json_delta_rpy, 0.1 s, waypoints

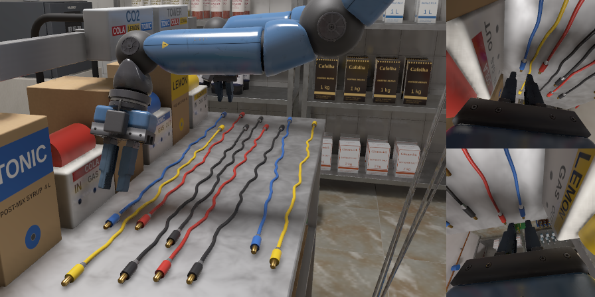R 618 -383 68, 0 -43 -90, 100 0 0, 21. L 619 335 68, 5 43 -90, -100 -3 -7, 21. Base. Camera 263 974 364, 24 -92 -31, -97 -26 0

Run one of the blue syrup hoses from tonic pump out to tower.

{"right": {"position": {"x": -0.3, "y": -0.5, "z": 0.6}, "rotation": {"roll": 0.0, "pitch": 0.0, "yaw": 0.1}}, "left": {"position": {"x": 0.2, "y": -1.0, "z": 0.3}, "rotation": {"roll": -0.3, "pitch": 0.4, "yaw": -0.4}}}
